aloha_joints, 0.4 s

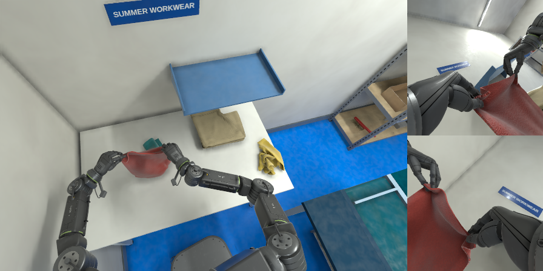R joints 40 27 -56 101 -22 -44 67, 634 -38 308, 71 18 -68, 66 17 73, 0, tips 14 32 106, 18 43 106, 6 43 106, -10 38 102, -24 40 92. L joints 71 34 -91 45 14 57 64, 676 143 321, 35 -75 -56, -23 51 -83, 0, tips 13 -31 106, 19 -45 106, 2 -41 106, -10 -39 102, -23 -40 91. Torso joints 871. Base. Camera 219 26 1214, 39 -26 -88, -46 -89 6
[1.236, 0.588, -1.589, 0.781, 0.245, 0.999, 1.120, 0.00, 0.013, -0.031, 0.106, 0.019, -0.045, 0.106, 0.002, -0.041, 0.106, -0.010, -0.039, 0.102, -0.023, -0.040, 0.091, 0.690, 0.465, -0.974, 1.756, -0.380, -0.774, 1.170, 0.00, 0.014, 0.032, 0.106, 0.018, 0.043, 0.106, 0.006, 0.043, 0.106, -0.010, 0.038, 0.102, -0.024, 0.040, 0.092, 0.871, 0.000, 0.000, 0.000]

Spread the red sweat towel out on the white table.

[1.221, 0.642, -1.583, 0.882, 0.249, 0.941, 1.097, 0.00, 0.018, -0.069, 0.085, 0.015, -0.022, 0.095, 0.004, -0.031, 0.100, -0.010, -0.039, 0.102, -0.023, -0.040, 0.091, 0.662, 0.464, -0.974, 1.778, -0.410, -0.789, 1.178, 0.00, 0.018, 0.068, 0.086, 0.015, 0.023, 0.095, 0.004, 0.033, 0.101, -0.010, 0.038, 0.102, -0.023, 0.040, 0.092, 0.871, 0.000, 0.000, 0.000]
